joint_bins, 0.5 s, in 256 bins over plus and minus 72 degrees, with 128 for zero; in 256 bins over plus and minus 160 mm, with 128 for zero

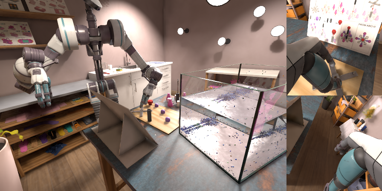R joints -3 44 14 140 38 -87 25, 447 -362 252, 0 0 -100, 100 0 0, 119, tips 21 -14 152, 30 130 154, 6 130 155. L joints 2 38 -8 118 66 -64 -4, 446 188 75, -23 -39 -89, -86 52 -1, 24, tips 21 -27 153, 22 -89 155, 9 -54 93. Torso joints 553. Camera 1262 -199 470, -84 42 -34, 47 88 -7

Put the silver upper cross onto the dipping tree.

128 128 128 128 128 128 128 255 128 128 128 128 128 128 128 128 128 127 126 125 121 127 133 122 35 128 124 128 129 133 129 128 128 128 128
